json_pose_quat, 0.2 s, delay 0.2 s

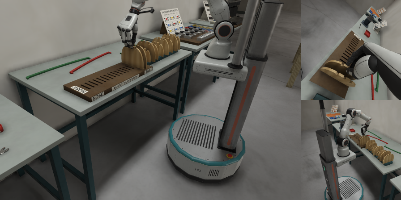R 610 208 985, -2 -11 -99, 20 97 -11, 3, tips 21 52 176, 34 77 178, 9 76 177, -14 61 79, -31 60 72. Base. Camera 26 1444 1381, 28 -81 -51, -93 -36 6
{"arm": {"position": [0.610, 0.208, 0.985], "rotation": [0.005, -0.101, -0.993, 0.057], "gripper": 0.003, "thumb": [0.021, 0.052, 0.176], "index": [0.034, 0.077, 0.178], "middle": [0.009, 0.076, 0.177], "ring": [-0.014, 0.061, 0.079], "little": [-0.031, 0.060, 0.072]}, "base": [0.000, 0.000, 0.000]}

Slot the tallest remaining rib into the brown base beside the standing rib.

{"arm": {"position": [0.611, 0.200, 0.980], "rotation": [0.009, -0.098, -0.994, 0.037], "gripper": 0.000, "thumb": [0.020, 0.065, 0.172], "index": [0.032, 0.070, 0.175], "middle": [0.008, 0.069, 0.174], "ring": [-0.014, 0.060, 0.079], "little": [-0.031, 0.059, 0.072]}}
